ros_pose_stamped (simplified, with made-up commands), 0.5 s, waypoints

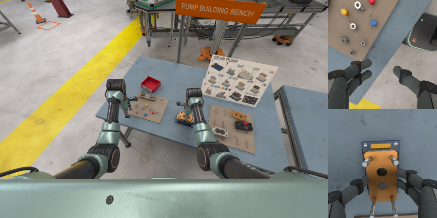R 548 -156 49, 1 0 -100, 95 -31 1, 49, tips 0 -33 145, 12 32 146, -12 32 146. L 535 225 121, 0 1 -100, -98 -19 0, 40, tips 0 29 146, 12 -28 147, -12 -28 147. Base. Head 0 56. Camera 126 0 777, 55 0 -83, 0 -100 0
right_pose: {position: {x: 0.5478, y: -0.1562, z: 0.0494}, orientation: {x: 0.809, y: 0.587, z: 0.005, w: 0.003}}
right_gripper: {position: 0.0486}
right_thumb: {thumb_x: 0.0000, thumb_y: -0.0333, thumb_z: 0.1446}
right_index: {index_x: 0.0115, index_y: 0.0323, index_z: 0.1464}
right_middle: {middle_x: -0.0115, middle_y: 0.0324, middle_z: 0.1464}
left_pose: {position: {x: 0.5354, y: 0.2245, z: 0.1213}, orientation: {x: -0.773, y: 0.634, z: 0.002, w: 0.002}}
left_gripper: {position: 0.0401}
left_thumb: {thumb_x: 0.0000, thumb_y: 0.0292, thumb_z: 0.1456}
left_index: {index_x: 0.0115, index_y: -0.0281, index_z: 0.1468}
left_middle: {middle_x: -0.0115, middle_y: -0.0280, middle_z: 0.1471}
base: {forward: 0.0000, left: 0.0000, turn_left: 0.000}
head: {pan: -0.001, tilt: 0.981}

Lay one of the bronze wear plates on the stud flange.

right_pose: {position: {x: 0.5478, y: -0.1560, z: 0.0366}, orientation: {x: 0.809, y: 0.587, z: 0.005, w: 0.003}}
right_gripper: {position: 0.0341}
right_thumb: {thumb_x: 0.0000, thumb_y: 0.0002, thumb_z: 0.1329}
right_index: {index_x: 0.0115, index_y: 0.0053, index_z: 0.1384}
right_middle: {middle_x: -0.0115, middle_y: 0.0054, middle_z: 0.1385}
left_pose: {position: {x: 0.5353, y: 0.2245, z: 0.1214}, orientation: {x: -0.773, y: 0.634, z: 0.002, w: 0.002}}
left_gripper: {position: 0.0400}
left_thumb: {thumb_x: 0.0000, thumb_y: 0.0293, thumb_z: 0.1456}
left_index: {index_x: 0.0115, index_y: -0.0282, index_z: 0.1467}
left_middle: {middle_x: -0.0115, middle_y: -0.0281, middle_z: 0.1471}
head: {pan: 0.002, tilt: 0.981}
